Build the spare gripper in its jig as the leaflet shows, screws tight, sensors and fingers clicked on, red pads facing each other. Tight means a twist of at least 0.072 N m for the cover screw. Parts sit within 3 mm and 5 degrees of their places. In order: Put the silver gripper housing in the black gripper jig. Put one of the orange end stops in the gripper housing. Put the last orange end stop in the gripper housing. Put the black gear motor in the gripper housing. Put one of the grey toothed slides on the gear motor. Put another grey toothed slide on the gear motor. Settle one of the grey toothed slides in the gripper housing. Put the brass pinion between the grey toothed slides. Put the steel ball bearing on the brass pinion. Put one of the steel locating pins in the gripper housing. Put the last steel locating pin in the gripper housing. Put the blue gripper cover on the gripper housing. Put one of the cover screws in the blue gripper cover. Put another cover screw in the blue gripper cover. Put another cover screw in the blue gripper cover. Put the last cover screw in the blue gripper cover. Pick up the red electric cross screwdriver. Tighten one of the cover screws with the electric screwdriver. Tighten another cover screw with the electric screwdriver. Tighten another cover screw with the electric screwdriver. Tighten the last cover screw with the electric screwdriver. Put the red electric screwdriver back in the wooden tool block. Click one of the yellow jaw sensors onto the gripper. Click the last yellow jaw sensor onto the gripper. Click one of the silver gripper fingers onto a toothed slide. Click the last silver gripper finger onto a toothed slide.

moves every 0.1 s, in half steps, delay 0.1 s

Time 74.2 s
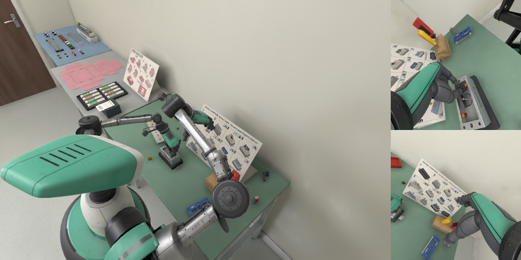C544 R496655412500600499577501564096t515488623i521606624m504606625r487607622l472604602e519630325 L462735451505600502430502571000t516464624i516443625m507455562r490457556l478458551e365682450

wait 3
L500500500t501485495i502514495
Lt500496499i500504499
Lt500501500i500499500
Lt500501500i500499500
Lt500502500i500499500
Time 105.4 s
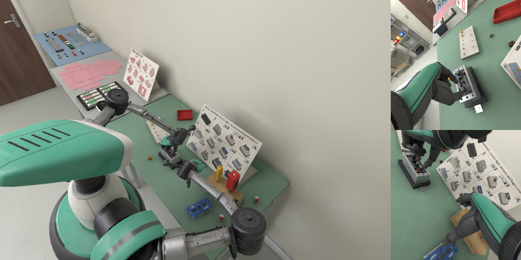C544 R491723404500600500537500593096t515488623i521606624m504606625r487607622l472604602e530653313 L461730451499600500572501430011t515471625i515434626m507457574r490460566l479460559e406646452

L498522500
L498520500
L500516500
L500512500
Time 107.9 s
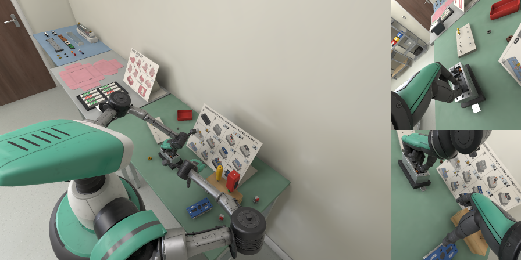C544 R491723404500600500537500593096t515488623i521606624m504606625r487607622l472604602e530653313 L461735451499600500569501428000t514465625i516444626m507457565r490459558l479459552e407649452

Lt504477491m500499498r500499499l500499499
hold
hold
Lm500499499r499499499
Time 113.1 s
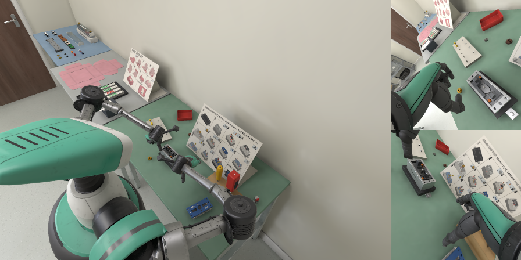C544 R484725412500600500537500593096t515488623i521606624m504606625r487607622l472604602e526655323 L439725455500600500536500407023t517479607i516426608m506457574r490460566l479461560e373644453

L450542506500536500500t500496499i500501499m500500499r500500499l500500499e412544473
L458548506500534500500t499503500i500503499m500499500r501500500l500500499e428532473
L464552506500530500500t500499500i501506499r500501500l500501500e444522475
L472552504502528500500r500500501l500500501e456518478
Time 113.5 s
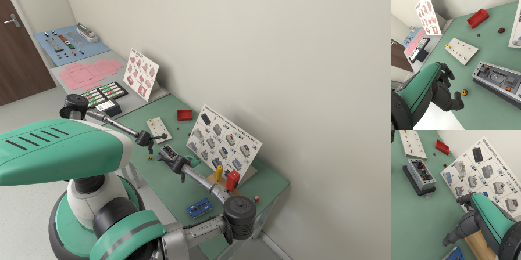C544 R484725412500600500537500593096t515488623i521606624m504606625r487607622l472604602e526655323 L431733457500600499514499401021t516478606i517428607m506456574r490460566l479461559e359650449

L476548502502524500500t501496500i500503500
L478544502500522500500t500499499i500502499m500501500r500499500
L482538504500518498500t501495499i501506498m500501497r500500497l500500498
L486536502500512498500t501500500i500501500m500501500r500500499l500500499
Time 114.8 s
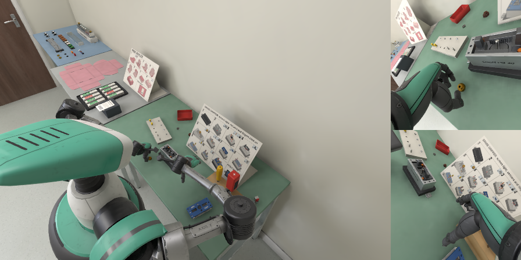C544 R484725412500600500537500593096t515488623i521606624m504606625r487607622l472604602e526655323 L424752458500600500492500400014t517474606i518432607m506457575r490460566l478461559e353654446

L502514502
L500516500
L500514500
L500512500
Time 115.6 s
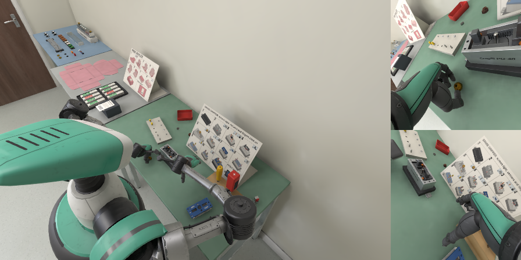C544 R484725412500600500537500593096t515488623i521606624m504606625r487607622l472604602e526655323 L425756458500600500492500400011t518472607i518434607m506457575r490460566l478461559e356655447

Lt500497500i500505500
Li500505500
Lt500499500
Lt500498500i501505500
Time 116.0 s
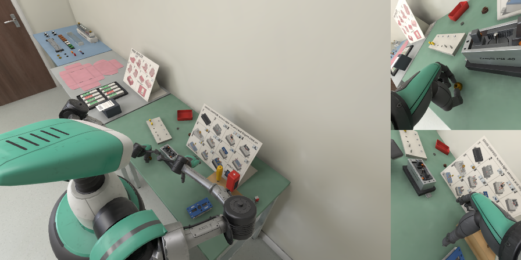C544 R484725412500600500537500593096t515488623i521606624m504606625r487607622l472604602e526655323 L425756458500600500492500400006t518469607i518439608m506457575r490460566l478461559e356655447

Lt500497500i501505500
Lt500496500i500505500
Lt500500499i500501499
Lt501498498i501503498m500500498r500500499l501500499
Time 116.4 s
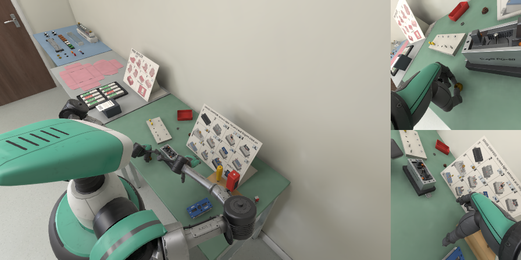C544 R484725412500600500537500593096t515488623i521606624m504606625r487607622l472604602e526655323 L425756458500600500492500400002t517467607i518442609m506457575r490460566l478461559e356655447

Lt501497497i501503497m500500497r500500497l501500497
L500498500t501496498i501504498m500500497
L502478500500502500500i500505498m500500497r500500497
L506454500500508500500t500496498m500500497r500500497l500500498
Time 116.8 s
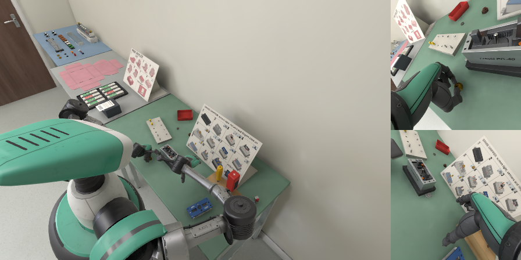C544 R484725412500600500537500593096t515488623i521606624m504606625r487607622l472604602e526655323 L425755458500600500491500400002t518467606i519442608m506457572r490460563l479461556e356655447

L520430500500524500500t500495498i501506497m500500497l500499498
L538412500500540500500m500500497r500500497l501499498
L556412499500552500500i501506497m500500497r500500497l501499498
L572424499500560500500
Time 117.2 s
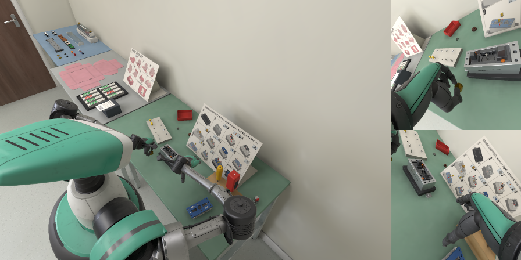C544 R484725412500600500537500593096t515488623i521606624m504606625r487607622l472604602e526655323 L432737458500600500465500406002t518467607i518442608m506457567r490460559l479460554e346651442

L586452501500558500500m500500497r500499498l500500498
L592478501500554498500
L586494501502544498500
L570502499502536500500m500499498r499499499l500499499
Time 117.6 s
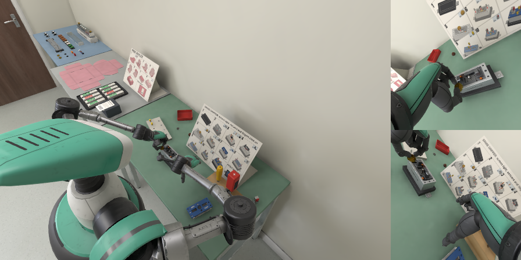C544 R484725412500600500537500593096t515488623i521606624m504606625r487607622l472604602e526655323 L449730458500600500434500425002t518467607i518442608m506457565r491459558l479460552e351651445

L542514500500522500500
L518524500500510498500
L504520498m500499499r500499499l500499499
hold
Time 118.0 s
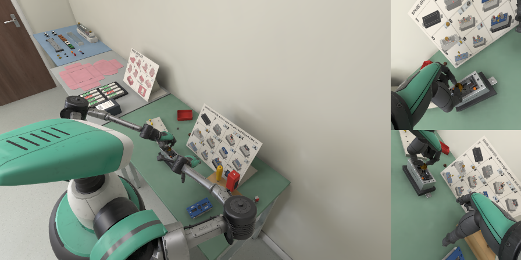C544 R484725412500600500537500593096t515488623i521606624m504606625r487607622l472604602e526655323 L457734458500600501424501435003t518467607i518442608m506456563r490458557l478459551e359652449

hold
hold
L498500500498500498500
L498502502494500496500
L498502502490500494500
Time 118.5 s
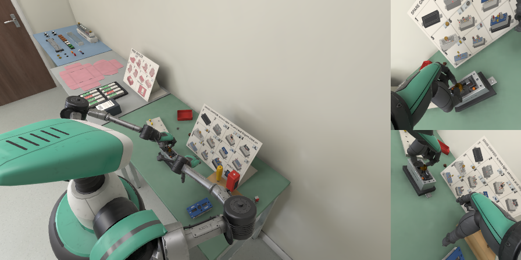C544 R484725412500600500537500593096t515488623i521606624m504606625r487607622l472604602e526655323 L457734458501600500424501435003t518467607i518442608m506455562r490458556l478458551e359652449

L500502502490500492500
L500502502492500494500
L500502500
L500502500
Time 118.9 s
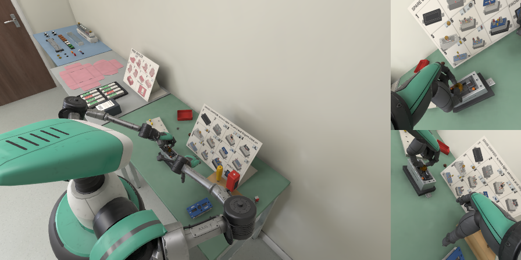C544 R484725412500600500537500593096t515488623i521606624m504606625r487607622l472604602e526655323 L457735458506600493424500435003t518467607i518442608m506455562r490458556l478458551e357652448

L500502498
L500504500
L500504500
L500504500
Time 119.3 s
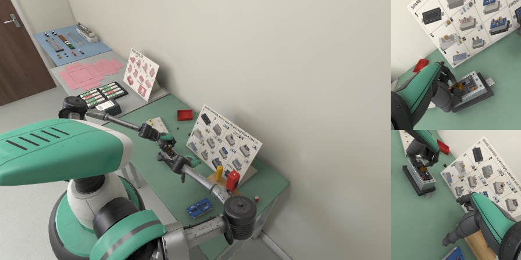C544 R484725412500600500537500593096t515488623i521606624m504606625r487607622l472604602e526655323 L457736458506600493424500435003t518467607i518442608m506455562r490458556l478458551e357652448

L500506498
L500508498
L500508500
L500510500
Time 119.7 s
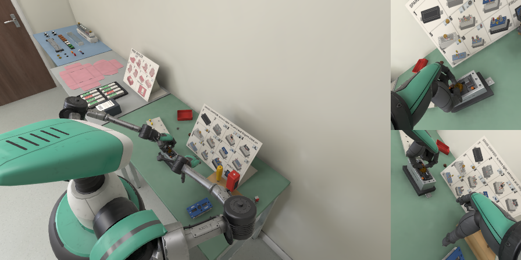C544 R484725412500600500537500593096t515488623i521606624m504606625r487607622l472604602e526655323 L457737458506600493424500435003t518467607i518442608m506455562r490458556l478458551e358652448

L500510500
L498510500
L498510500
L500512500
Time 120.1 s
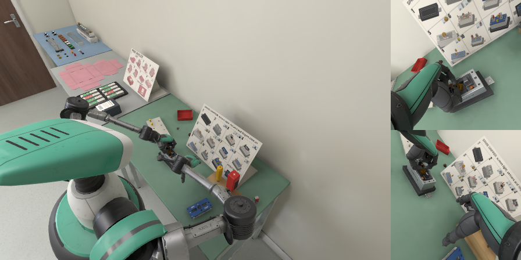C544 R484725412500600500537500593096t515488623i521606624m504606625r487607622l472604602e526655323 L457739458506600493424500435003t518467607i518442608m506455562r490458556l478458551e359653448

L500512500
L500508500
L500500500
hold
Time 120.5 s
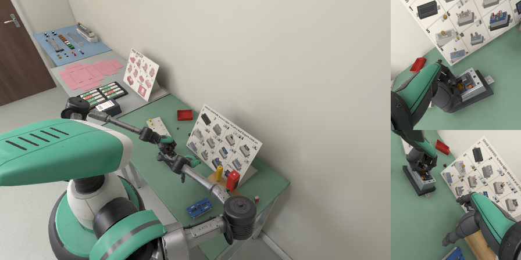C544 R484725412500600500537500593096t515488623i521606624m504606625r487607622l472604602e526655323 L457741458506600493424500435003t518467607i518442608m506455562r490458556l478458551e359653449

L500500500
hold
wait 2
Lt500496498i501505498r500499500
Lt500499499i500502499r500499500
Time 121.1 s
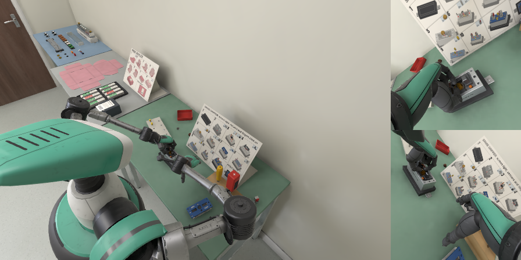C544 R484725412500600500537500593096t515488623i521606624m504606625r487607622l472604602e526655323 L457741458506600493424500435003t518467607i518442608m506455562r490458556l478458551e359653449

Lt500501500i500499500r500501500
Lt500502500i500498500r500501500
Lt500503500i500497500
Lt500503500i499497500
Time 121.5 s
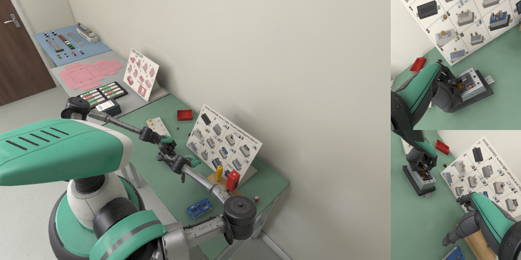C544 R484725412500600500537500593096t515488623i521606624m504606625r487607622l472604602e526655323 L457741458506600493424500435004t518468607i518442608m506455562r490458556l478458550e359653449

Lt500504500i499495500
Lt500504500
L500496500t500505500i499495500m500500501l500500501
L500480502t499508500i499491500m500501505r500502503l500501503
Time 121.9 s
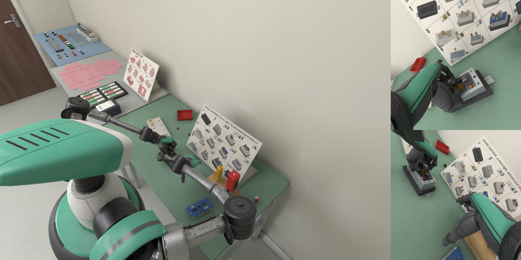C544 R484725412500600500537500593096t515488623i521606624m504606625r487607622l472604602e526655323 L457741458506600493424500435010t518471606i518438607m506455562r490458556l478458550e359653449

L500462510t499505500m500501506r500501506
L504454536502496500500t499500500i499497500m500500506r500501505l501502505
L507456566502494502500i500501500m500500506l500501503
L509464592502492502500m500500505r500500502l501502503
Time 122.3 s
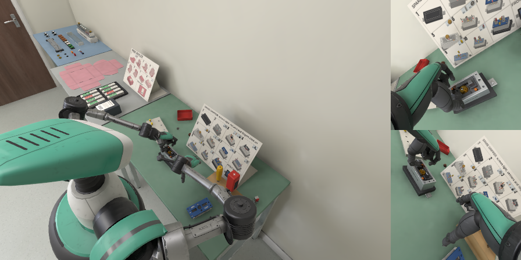C544 R484725412500600500537500593096t515488623i521606624m504606625r487607622l472604602e526655323 L457733463506600494425500434019t517477606i517430607m506456569r490460561l479460555e358651448

L513472608502490502500t500499500m500501504r500500502l501501503
L513480616504488504500r500500502
L511490616504488504500r500500502l500500502
L511506614504488502500r500500502e558498519
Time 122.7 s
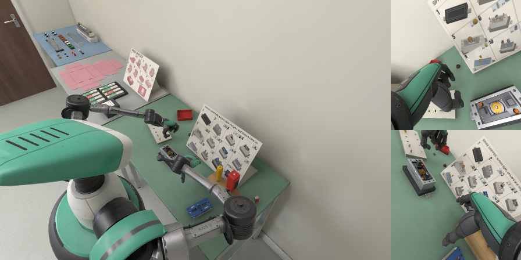C544 R484725412500600500537500593096t515488623i521606624m504606625r487607622l472604602e526655323 L460728484504600495430499429016t517475606i517431607m506457574r490460564l479461558e362651450

L511522612504488502500l500500501
L511540606504488504500
L509562592504488504500
L509568578506490502500
